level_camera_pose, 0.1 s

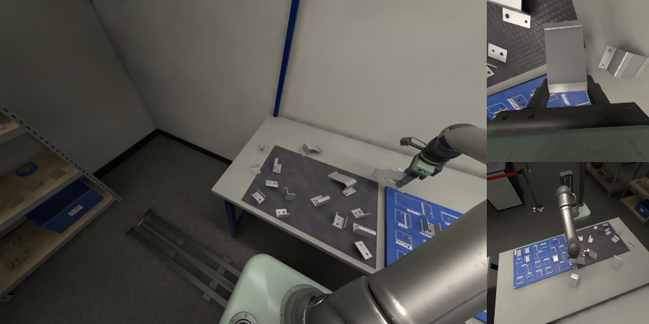R 637 544 362, 0 100 -1, 72 1 70, 57. Base. Camera 660, 0 77 64, 100 0 0
R659636340500600499572501570057 B500500500

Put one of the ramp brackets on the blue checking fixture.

R672638331500600500560500580046
